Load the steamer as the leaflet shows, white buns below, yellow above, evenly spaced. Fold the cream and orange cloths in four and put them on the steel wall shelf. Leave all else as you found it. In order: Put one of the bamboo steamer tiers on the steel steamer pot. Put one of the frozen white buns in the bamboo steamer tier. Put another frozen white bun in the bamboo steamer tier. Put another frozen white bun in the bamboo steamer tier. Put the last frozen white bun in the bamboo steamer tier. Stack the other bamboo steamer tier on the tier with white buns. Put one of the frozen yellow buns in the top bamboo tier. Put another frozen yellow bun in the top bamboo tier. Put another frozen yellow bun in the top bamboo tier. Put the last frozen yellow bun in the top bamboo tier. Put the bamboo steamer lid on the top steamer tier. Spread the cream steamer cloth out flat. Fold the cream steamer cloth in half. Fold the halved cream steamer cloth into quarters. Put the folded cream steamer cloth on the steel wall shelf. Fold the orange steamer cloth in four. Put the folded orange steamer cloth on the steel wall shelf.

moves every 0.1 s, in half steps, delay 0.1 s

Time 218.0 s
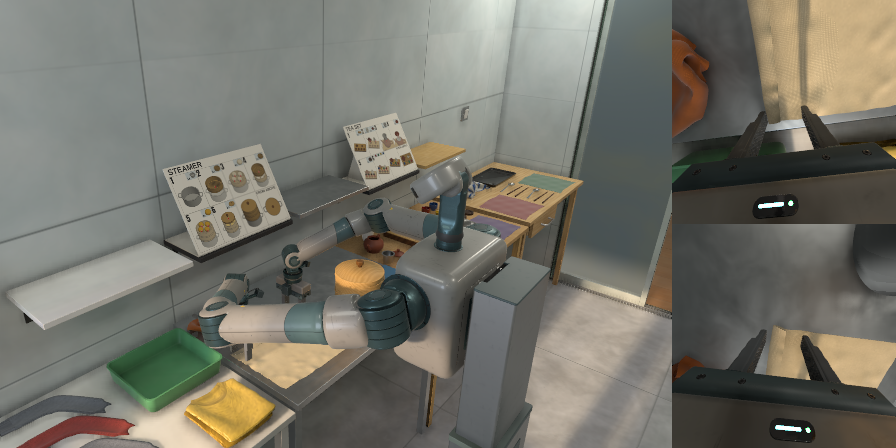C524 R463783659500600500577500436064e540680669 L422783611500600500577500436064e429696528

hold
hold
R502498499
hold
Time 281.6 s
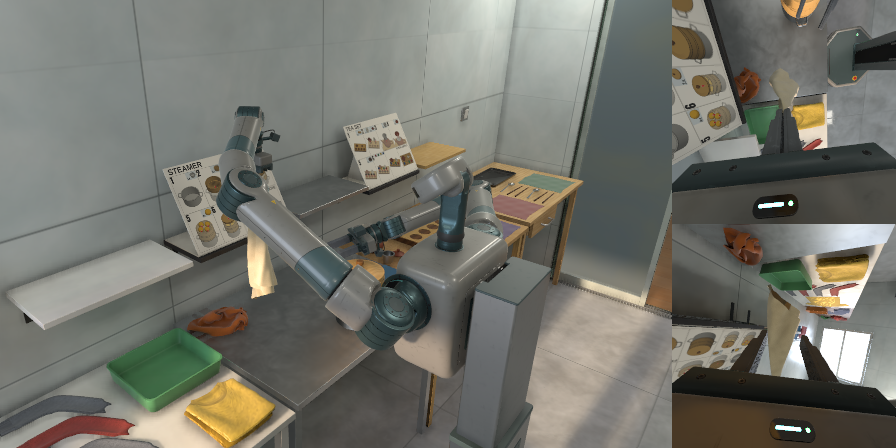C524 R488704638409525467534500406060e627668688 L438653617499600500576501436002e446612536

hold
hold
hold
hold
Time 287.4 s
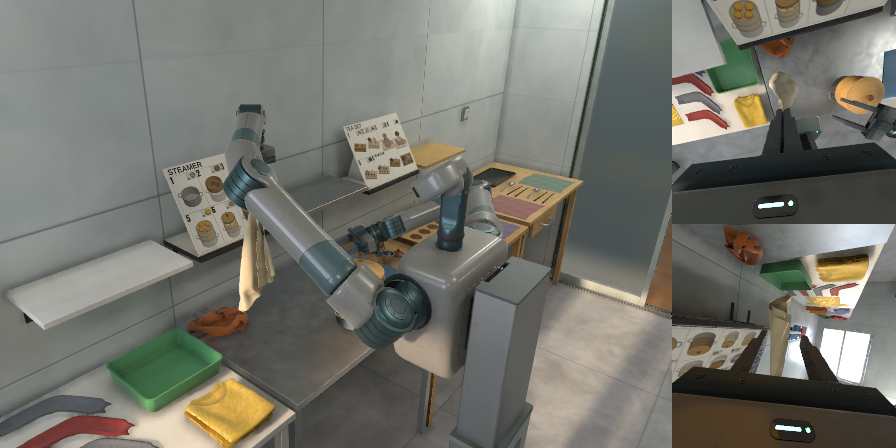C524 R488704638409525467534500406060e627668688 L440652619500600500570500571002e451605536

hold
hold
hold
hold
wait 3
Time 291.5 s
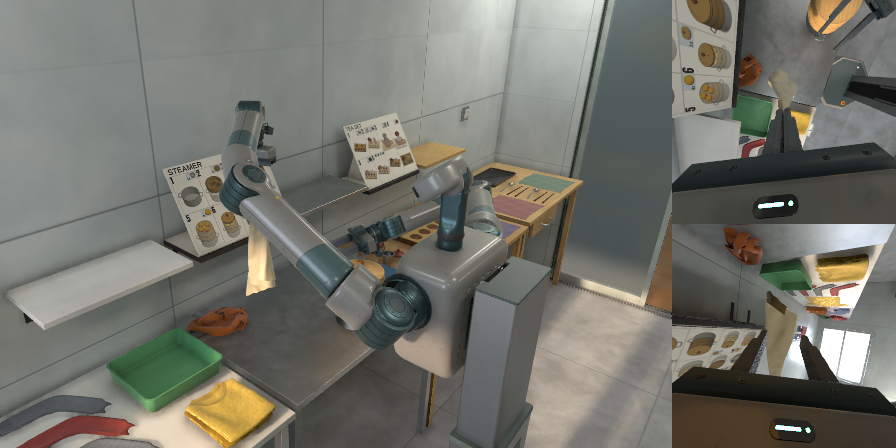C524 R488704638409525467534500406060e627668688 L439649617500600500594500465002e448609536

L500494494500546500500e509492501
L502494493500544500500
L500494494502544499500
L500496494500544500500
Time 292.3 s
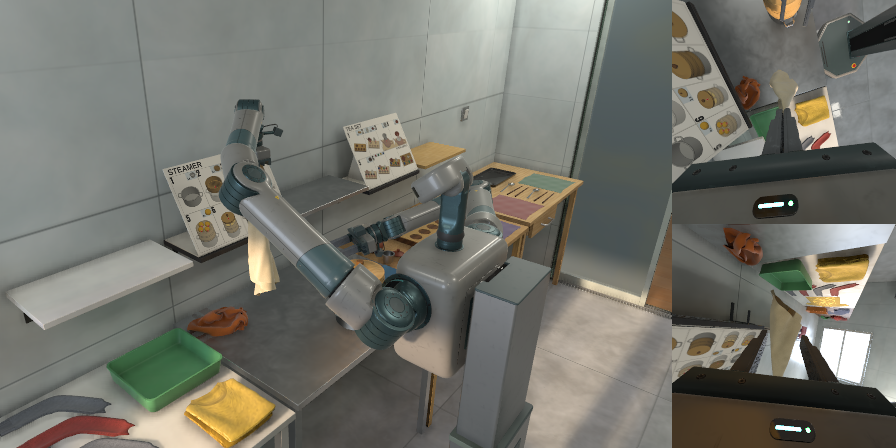C524 R488704638409525467534500406060e627668688 L439648616500600500560500420002e448608535

hold
hold
hold
L501498496500516500500
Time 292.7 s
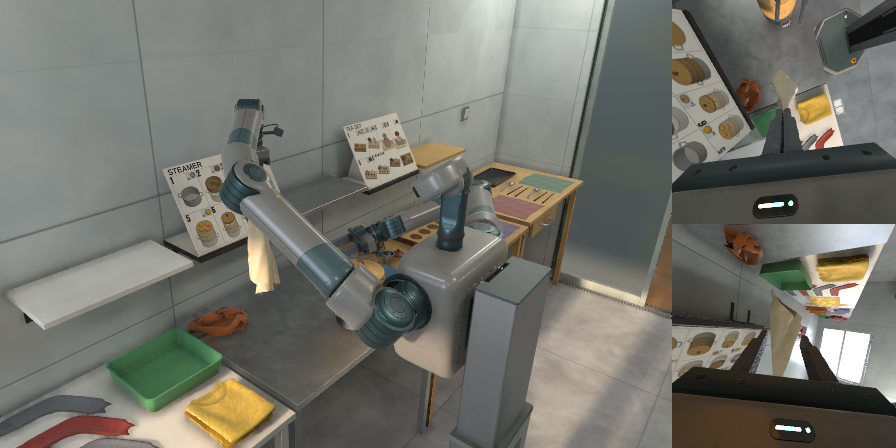C524 R488704638409525467534500406060e627668688 L439648616500600500559500419002e448607536

L500496494500532500500
L502494493500542500500e503498503
L500494494502544499500e508490499
L500494494502544499500
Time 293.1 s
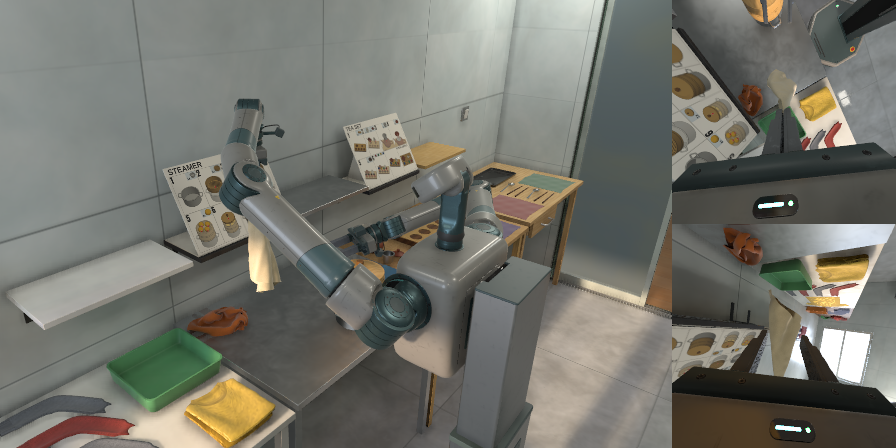C524 R488704638409525467534500406060e627668688 L439648616500600500543500410002e448608536

L500496494500544500500
L499494492500546500500
L500496494500546500500
L500496494500546500500e503498503
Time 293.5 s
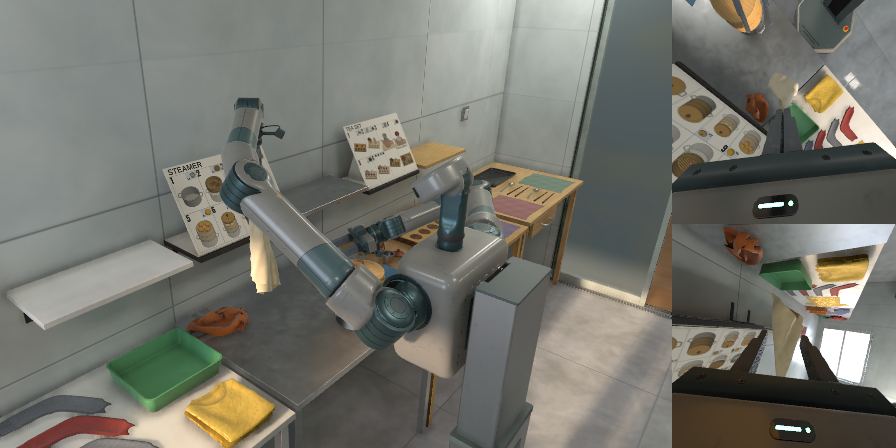C524 R488704638409525467534500406060e627668688 L439647616500600500517500401002e448607535

L500496494500544500500e509490501
L502494493500544500500
L501494491500544500500
L500494494500546500500
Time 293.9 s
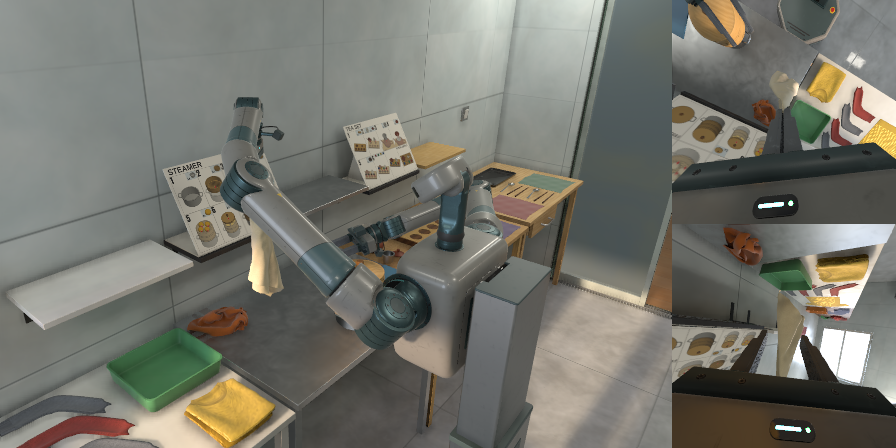C524 R488704638409525467534500406060e627668688 L439646615500600500490500401002e449606534

L498496492500546500500
L500496494500544500500
L500494494500544500500e505498503
L502494493500544500500e509490501
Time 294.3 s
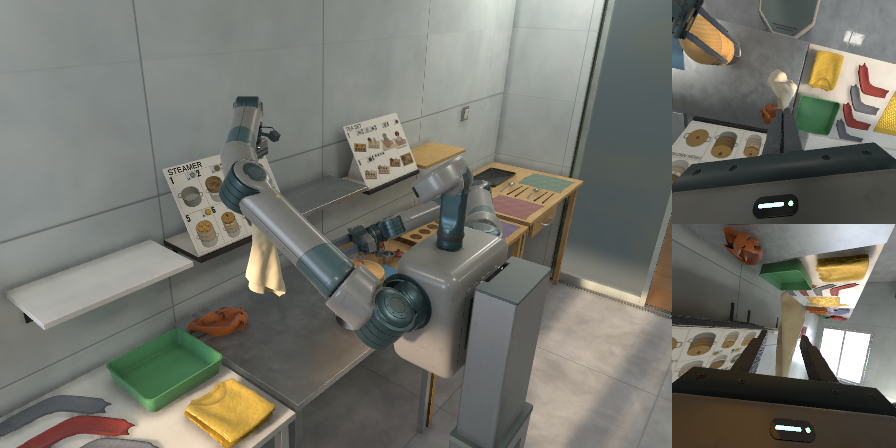C524 R488704638409525467534500406060e627668688 L439646615500600500463500407002e448607535

L500494494500546500500
L502494493500546500500
L500496494500544500500
L498496494500540500500
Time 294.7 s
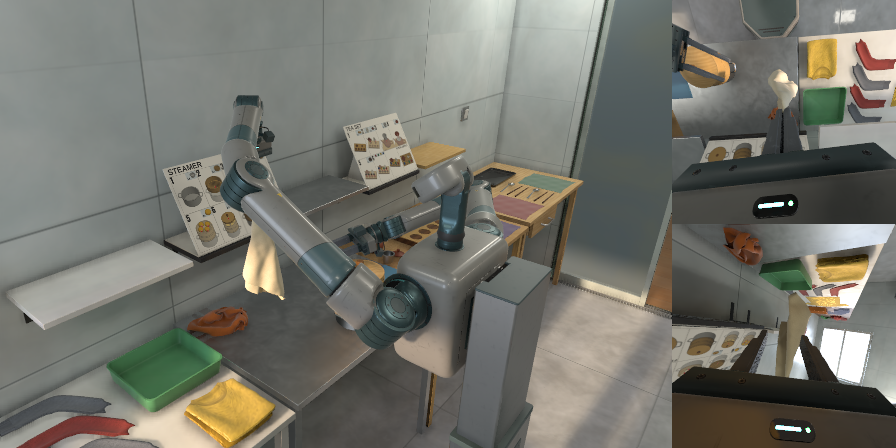C524 R488703638409525467534500406060e627668688 L439645614500600499436500423002e449606534

L498496494502536499500
L500496494502530499500
L502496493500522500500
L502498493500514500500
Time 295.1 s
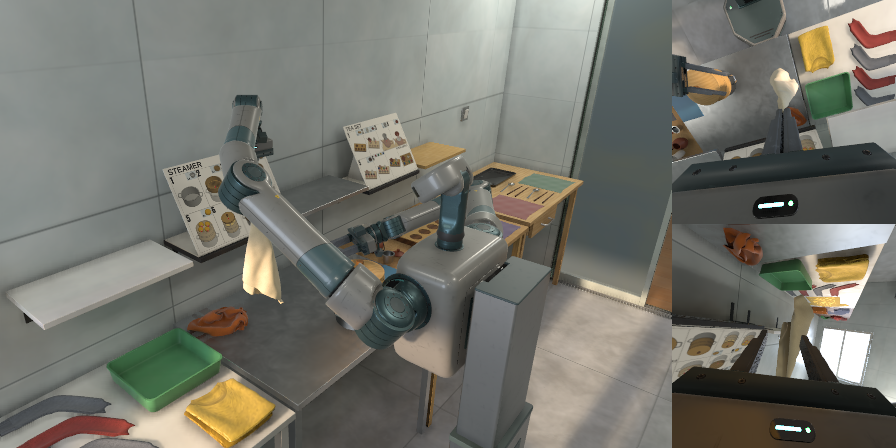C524 R488704638409525467534500406060e627668688 L438645614500600500424500435002e448607534

hold
R501498497
hold
hold
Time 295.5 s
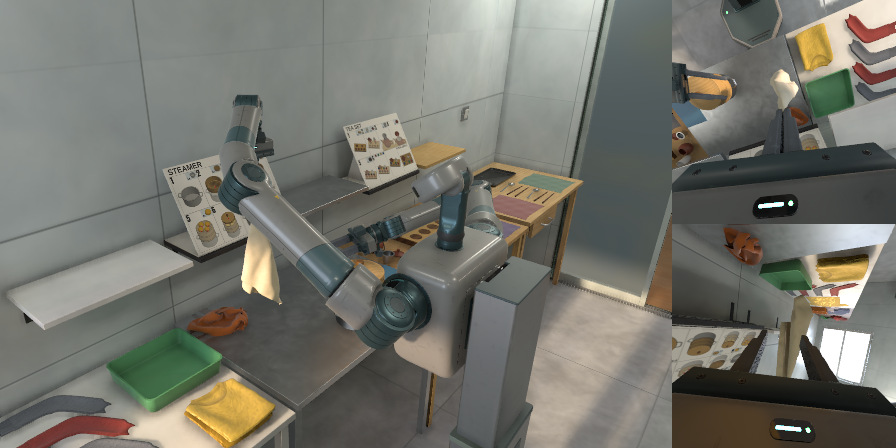C524 R488704638409525467534500406060e627668688 L439645614500600500421500439002e448607534

hold
hold
hold
hold
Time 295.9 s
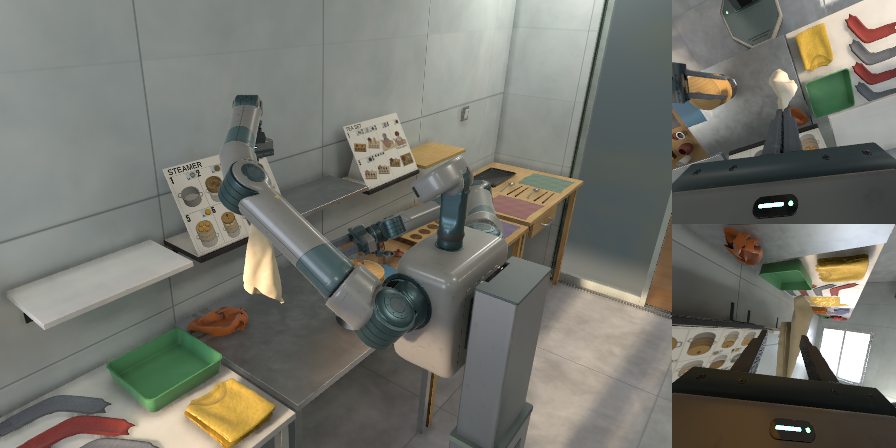C524 R488704638409525467534500406060e627668688 L439645614500600500421500439002e448607534

hold
hold
hold
hold
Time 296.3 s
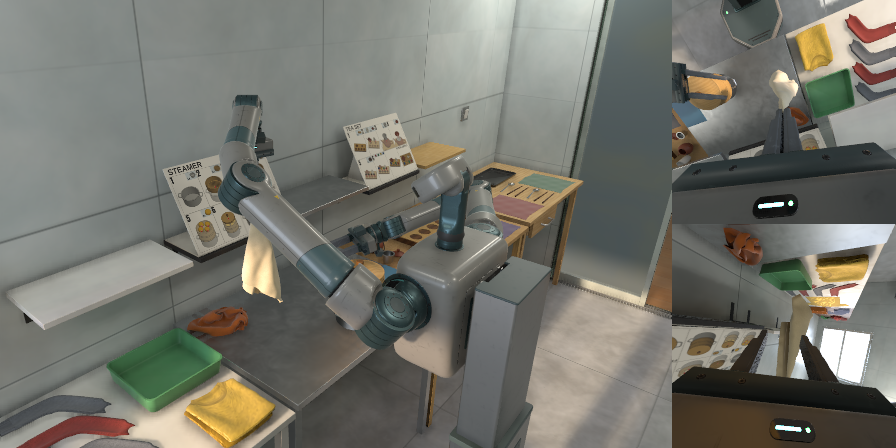C524 R488704638409525467534500406060e627668688 L438645614500600500421500439002e448607534

hold
hold
hold
hold
hold
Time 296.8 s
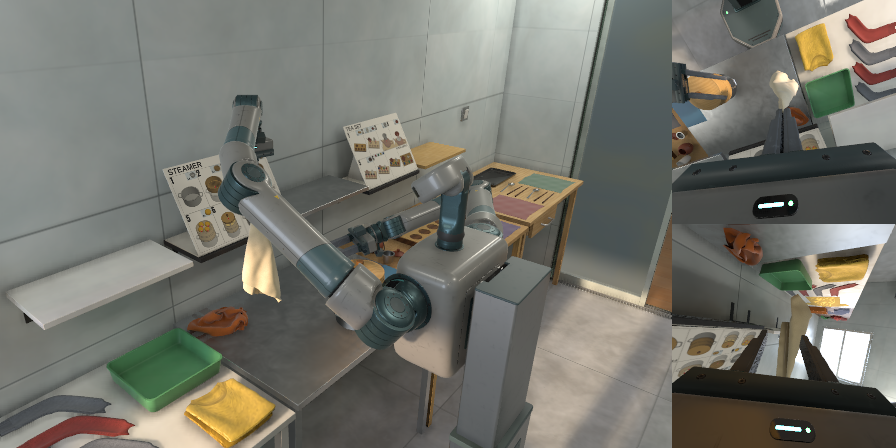C524 R488704638409525467534500406060e627668688 L439645614500600500421500439002e448607534

hold
hold
hold
hold
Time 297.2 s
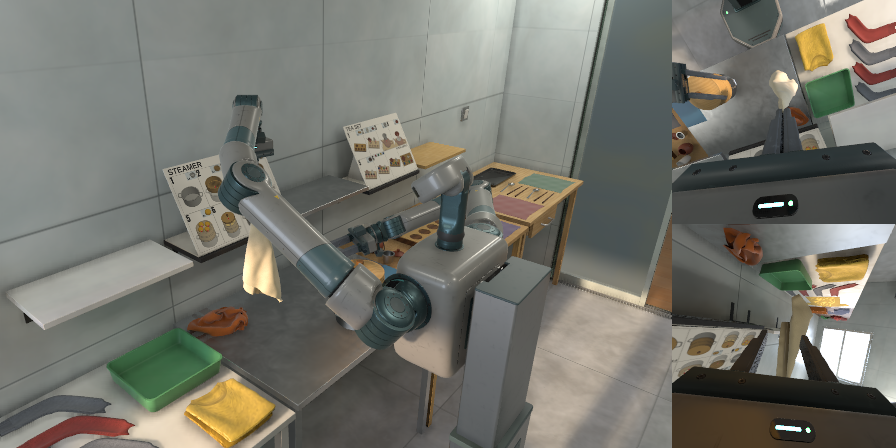C524 R488704638409525467534500406060e627668688 L439645614500600500421500439002e448607534

hold
hold
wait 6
R485496498500492500472
R469496501500486500500
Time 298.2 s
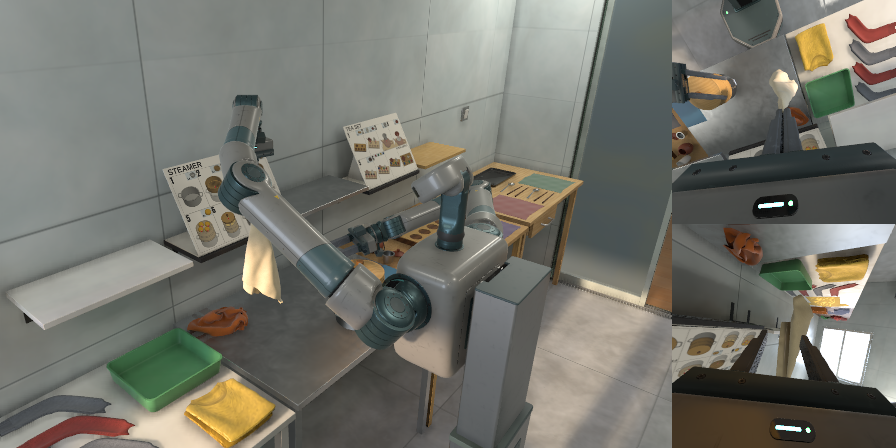C524 R488704638409525467534500406060e626667688 L439645614500600500421500439002e448607534

R447494504500478500500
R434494504500472500500
R426492505500468500500
R423494503500466500500
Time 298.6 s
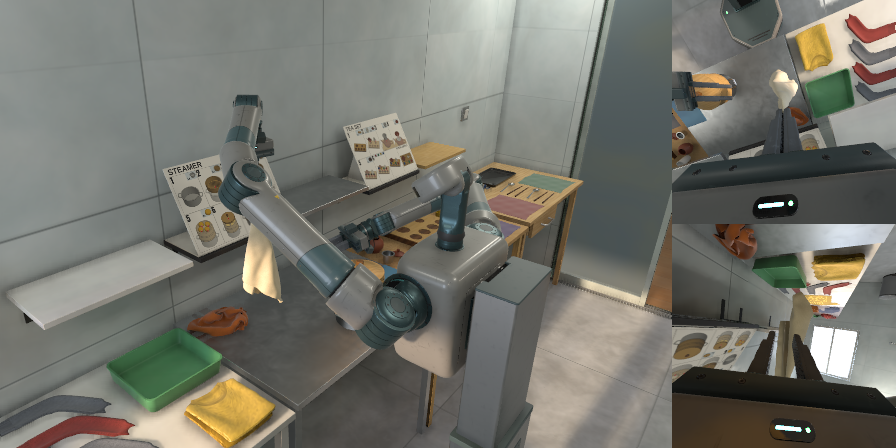C524 R480703639414525456545500411032e617660690 L439645614500600500421500439002e448607534

R424496497500466500500
R424498491501468502500
R424502480501470502500
R425506469500474500500
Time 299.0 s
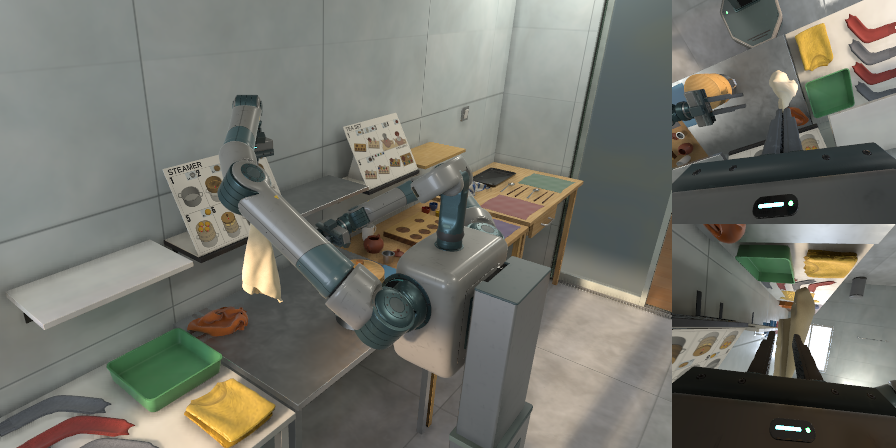C524 R465703639426524437564500423032e590652689 L438645614500600500421500439002e448607534

R429510460500476500500
R433512454500478500500 L501498496
R440512456500480500500
R447508460500482500500
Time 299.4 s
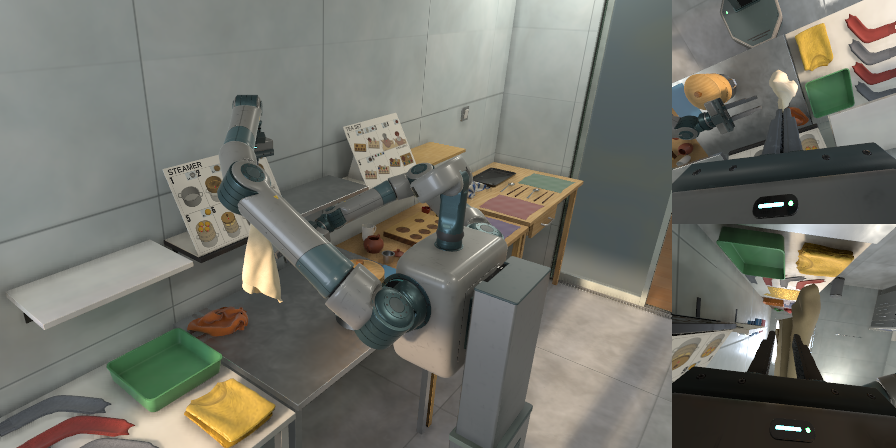C524 R452705633436524427576500434032e571654685 L438645614500600500421500439002e448607534

R458508467500486500500
R467504475501490502500
R481502485
R493500492
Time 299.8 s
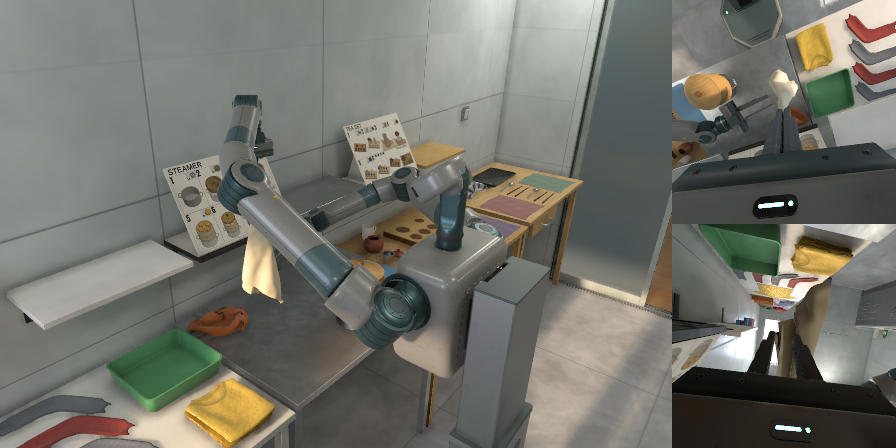C524 R445706628443524422581499441032e562655682 L438645614500600500421500439002e448607534

hold
R501498497502500499500
hold
hold
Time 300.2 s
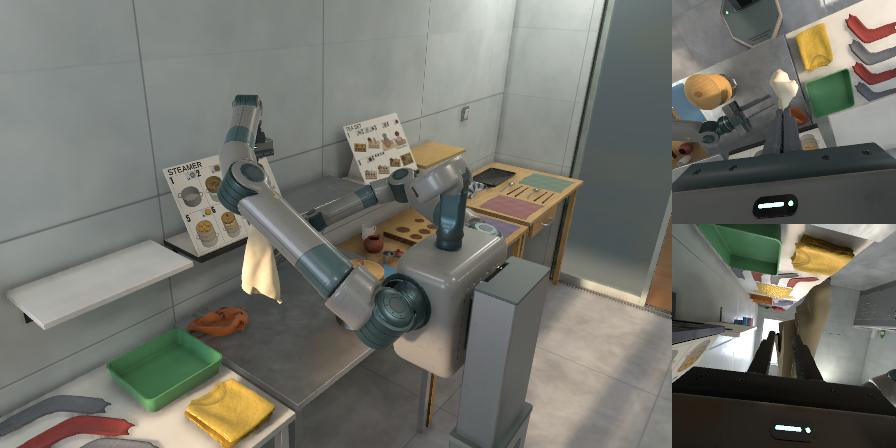C524 R444706627443524421581500441032e561656682 L438645614500600500421500439002e448607534

R498500492500500500500
R493502485
R486506475
R480508471
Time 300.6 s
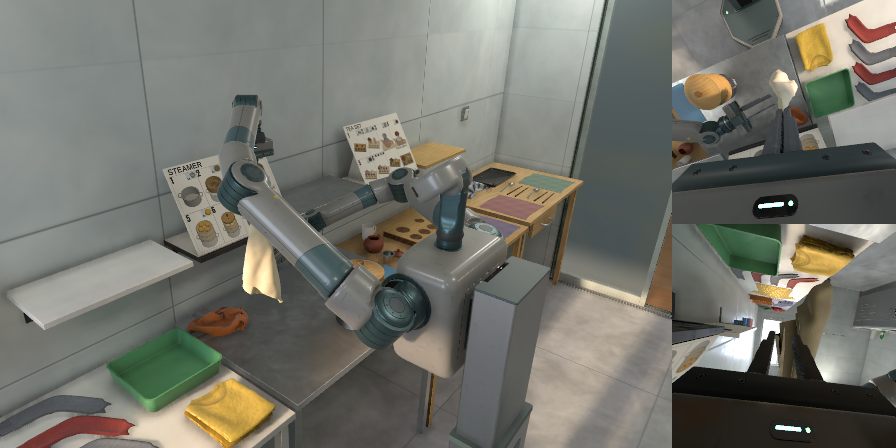C524 R443707626443524421581500442032e560656681 L438645614500600500421500439002e448607534

R477508467
R477508465
R479508467
R483506472
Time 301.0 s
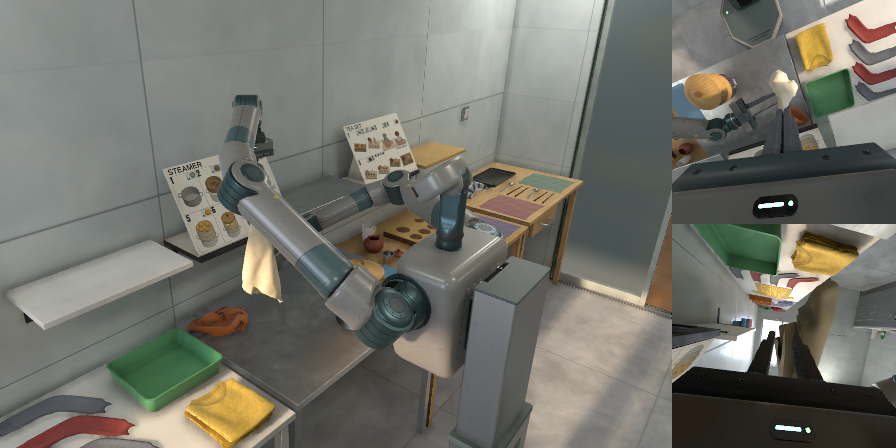C524 R439709621444524421581500442032e555658679 L438645614500600500421500439002e448607534

R486506477
R492504482
R496502489
hold
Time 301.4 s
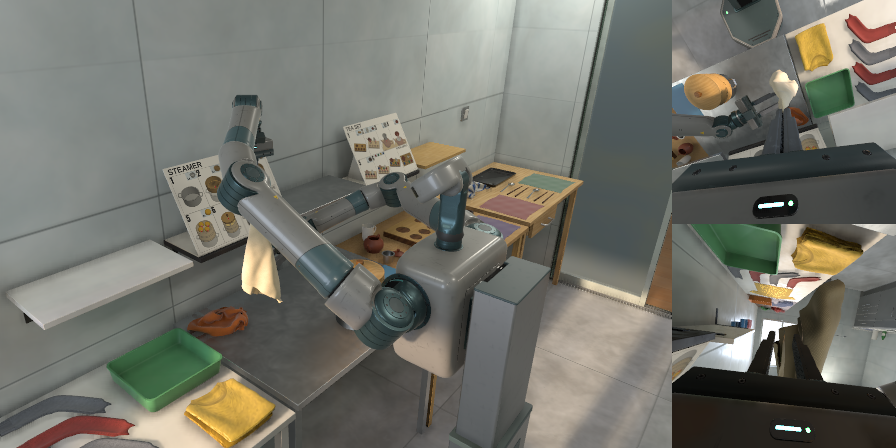C524 R437710617443524421581500442032e553659678 L438645614500600500421500439002e448607534

hold
hold
R501498497500500500468
hold
hold
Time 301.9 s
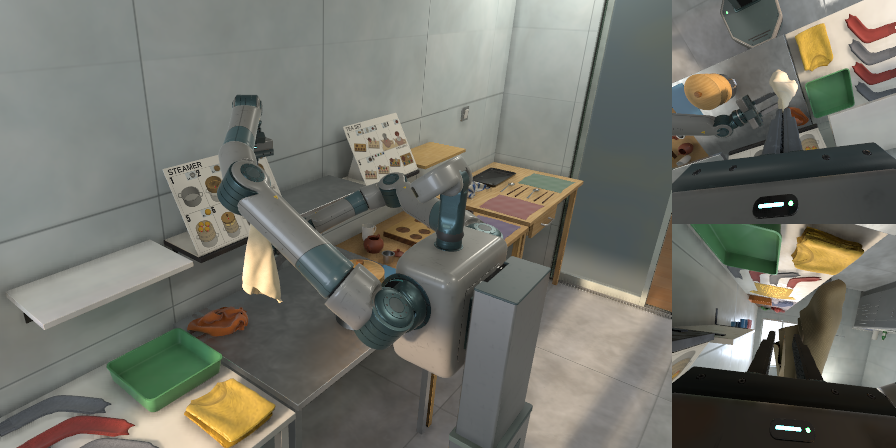C524 R436710617443524421581500442030e553659678 L438645614500600500421500439002e448607534

hold
hold
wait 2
R508494498501506504500 L504504492e500500500
R515492500502514506500 L504510486500498500500
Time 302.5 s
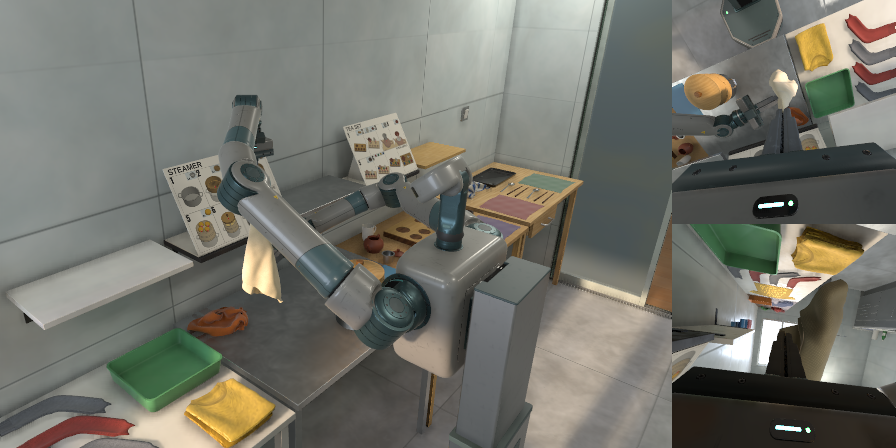C524 R436710617443524421581500442002e553659678 L438645614500600500421500439002e448607534

R526490502503524510500 L506516479502498499500
R535488504504530513500 L509520476501496497500
R539486504504532513500 L509524474503496497500
R539486504504534513500 L509526474503496497500
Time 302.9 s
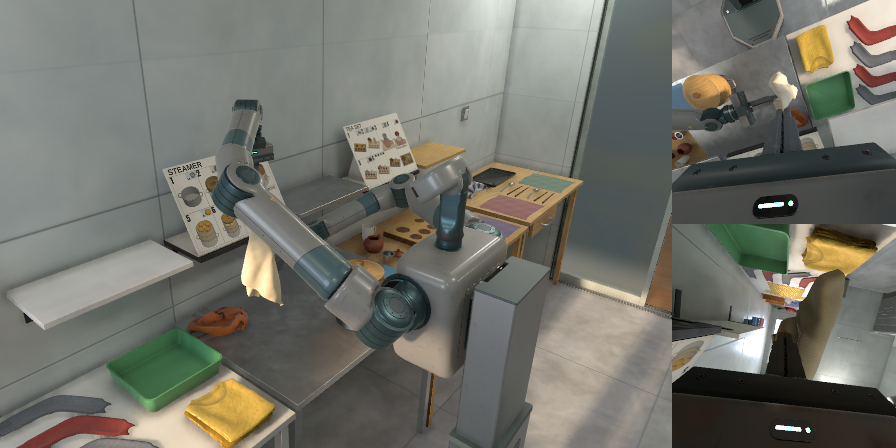C524 R440709617431522431572506430002e562661682 L439648610501600501422501437002e445607530

R540484506505534509500 L506528473503496497500
R544484505508534506500 L508528472501496497500
R545484505511534501500 L508526472501496497500
R545484505512534498500 L511526474501496497500
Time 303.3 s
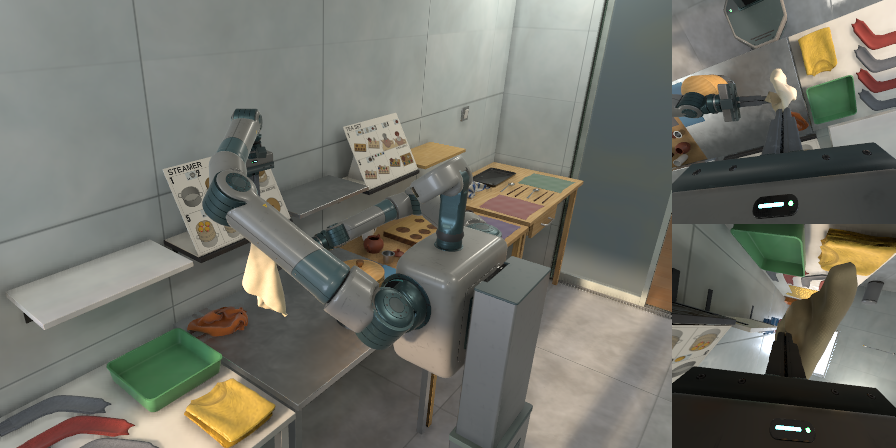C524 R447706619417521448555512418002e577671687 L440653606502600502424503435002e441609523

R546482506513534494500 L511526474501496497500
R549482508513532489500 L511528474501496497500
R549482508514528485500 L511528474501496497500
R548482506515526481500 L513528475501496497500
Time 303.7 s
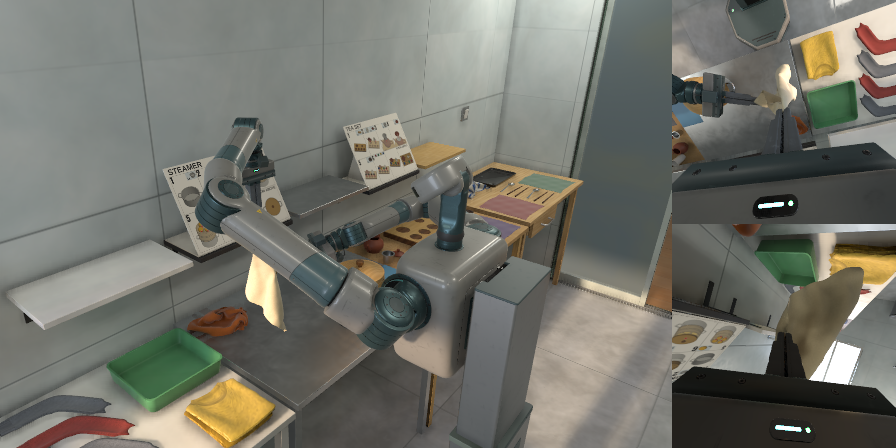C524 R456703620410528467538517409002e586675689 L442658602503600503426504433002e438611518

R548482506516522476500 L514528477501496497500e488510476
R550484505516520472500 L514528477502496499500
R548486506516514470500 L514526477502496499500
R545486505516510465500 L516526478
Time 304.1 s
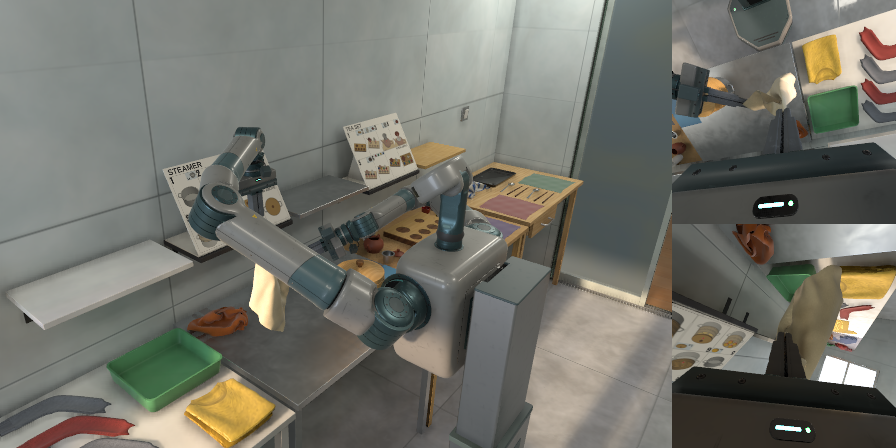C524 R465700622412545484528521406002e586659689 L444664598504600504427506431002e435613512

R544486505516506464500 L516528478499496498500
R544484505516504464500 L517530480499496498500
R542486506514500464500 L517530480
R541486504514496464500 L517528480501496497500
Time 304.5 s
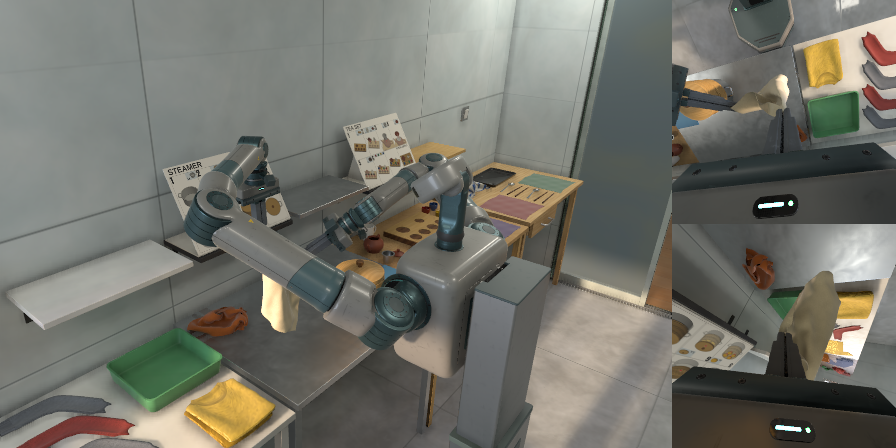C524 R472698623421561490530523407002e585643687 L446669595504600504429506430002e434615509

R539486504514492464500 L516526478
R537486505512492465500 L516526478502496499500
R537486503512490465500 L517528480502496499500
R535486504511488467500 L517528480
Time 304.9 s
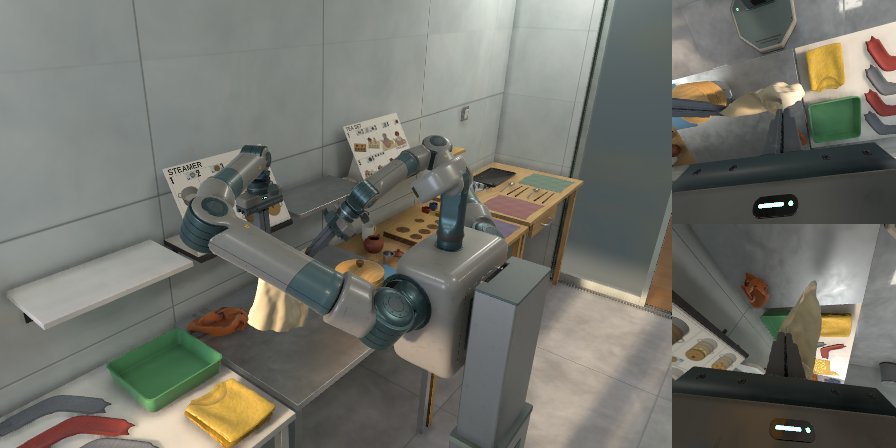C524 R479696624439579493540523411002e585624680 L449675591505600505431507428002e432617505

R535488504511484467500 L517528480499496498500e496508487
R533488504509482468500 L517528480499496498500
R533488504509482468500e479470479 L517528480500496500500
R535488504509482468500 L519528479502496499500
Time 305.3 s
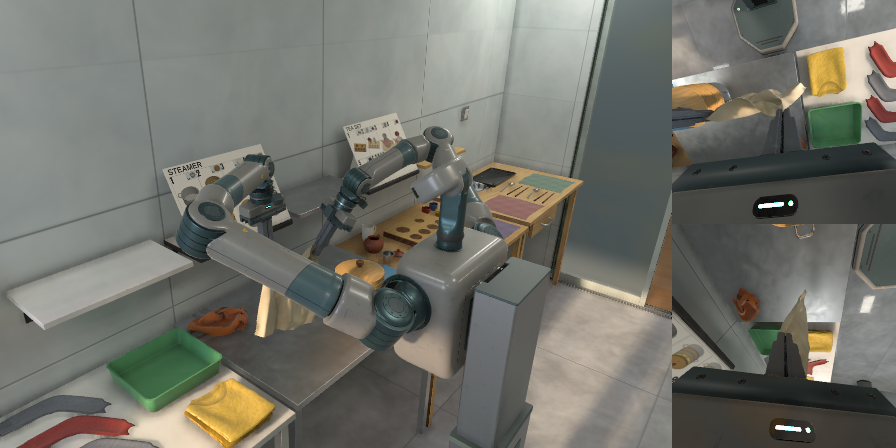C524 R484694625454588492551519416002e584618677 L451679589505600505432507427002e431618502

R532488502509480468500 L519528479502496499500
R533490504507480468500 L517528480
R533490504507478468500 L517528480499496498500
R533490506506478471500 L517528480499496498500
